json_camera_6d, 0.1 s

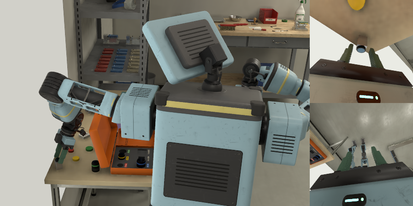R 395 44 1748, -3 91 41, 98 10 -16, 58. L -437 251 1830, -36 91 20, 50 37 -79, 48. Base. Camera 1052, 3 -91 -41
{"right": {"position": [0.395, 0.044, 1.748], "rotation": [0.193, -0.402, 0.895, 0.981, 0.103, -0.165], "gripper": 0.058}, "left": {"position": [-0.437, 0.251, 1.830], "rotation": [0.791, 0.181, 0.585, 0.497, 0.367, -0.786], "gripper": 0.048}, "base": [0.000, 0.000, 0.000]}

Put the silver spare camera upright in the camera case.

{"right": {"position": [0.395, 0.044, 1.748], "rotation": [0.193, -0.401, 0.895, 0.981, 0.102, -0.165], "gripper": 0.058}, "left": {"position": [-0.440, 0.261, 1.834], "rotation": [0.795, 0.175, 0.580, 0.492, 0.373, -0.787], "gripper": 0.048}, "base": [0.000, 0.000, 0.000]}
